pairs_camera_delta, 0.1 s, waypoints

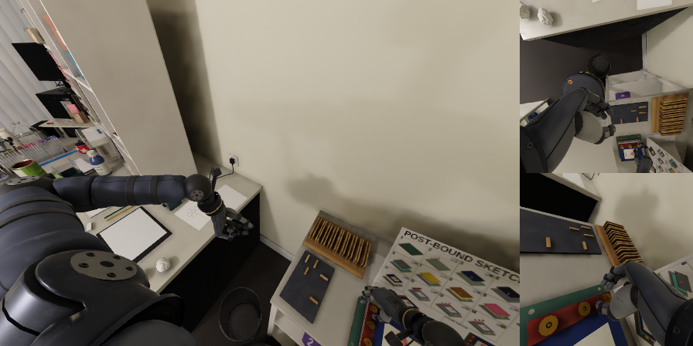R 385 468 601, -3 76 65, -16 -65 74, 30, tips 15 24 124, 23 69 125, 6 69 125, -10 41 66, -21 39 60. L -42 181 572, 87 44 24, 48 -64 -60, 17, tips 15 -31 125, 24 -62 126, 6 -63 125, -10 -40 66, -21 -39 60. Base. Camera 809, 0 -77 -64

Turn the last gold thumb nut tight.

R: position x=+13 y=+9 z=-2 rotation rx=-1.4 ry=+1.5 rz=-1.8 thumb thumb_x=+0 thumb_y=+0 thumb_z=+0 index index_x=+1 index_y=+0 index_z=+0 middle middle_x=+0 middle_y=+0 middle_z=+0 ring ring_x=+0 ring_y=+0 ring_z=+0 little little_x=+0 little_y=+0 little_z=+0 | L: position x=+0 y=+0 z=+0 rotation rx=-0.2 ry=+0.3 rz=+0.1 grip=-1 thumb thumb_x=+1 thumb_y=-1 thumb_z=-1 index index_x=+0 index_y=+0 index_z=+0 middle middle_x=+0 middle_y=-1 middle_z=+0 ring ring_x=+0 ring_y=+0 ring_z=+0 little little_x=+0 little_y=+0 little_z=+0 | base forward=+0 left=+0 turn_left=+0.0
